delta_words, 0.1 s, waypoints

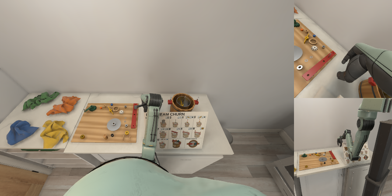R -19 681 503, -6 100 0, -19 -2 98, 20, tips 19 29 148, 20 84 150, 8 52 89, -13 49 79. Base. Head -25 49. Camera 872, 0 75 66, 100 0 0

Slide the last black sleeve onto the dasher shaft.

R left 46 down 15 near 23 ccw 7t500500500i500499500m500500500r500500499 B501500500 E505500
